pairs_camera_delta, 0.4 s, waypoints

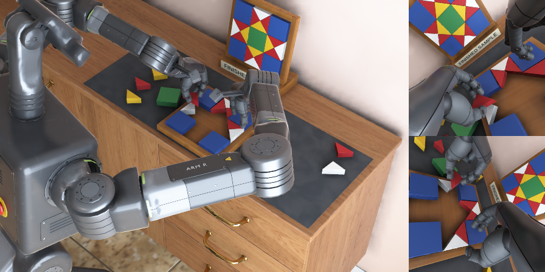R 91 -49 1746, 0 69 72, -22 -70 68, 36, tips 15 22 124, 23 72 125, 6 74 125, -10 40 65, -21 39 60. L -30 -110 1808, 1 70 72, -65 55 -52, 18, tips 15 -31 124, 24 -64 126, 6 -64 125, -10 -41 58, -22 -41 52. Camera 1292, 0 -69 -72

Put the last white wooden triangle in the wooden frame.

R: position x=+91 y=+33 z=-37 rotation rx=+0.0 ry=+4.3 rz=+4.7 grip=-5 thumb thumb_x=+1 thumb_y=+3 thumb_z=+0 index index_x=+0 index_y=-3 index_z=+0 middle middle_x=+0 middle_y=-3 middle_z=+0 ring ring_x=+0 ring_y=+0 ring_z=-1 little little_x=+0 little_y=+0 little_z=-1 | L: position x=+3 y=+31 z=-14 rotation rx=-0.1 ry=-0.1 rz=+0.2 grip=-15 thumb thumb_x=+0 thumb_y=-6 thumb_z=-2 index index_x=-1 index_y=+4 index_z=-1 middle middle_x=+0 middle_y=+3 middle_z=-1 ring ring_x=+0 ring_y=+0 ring_z=+0 little little_x=+0 little_y=+0 little_z=+0
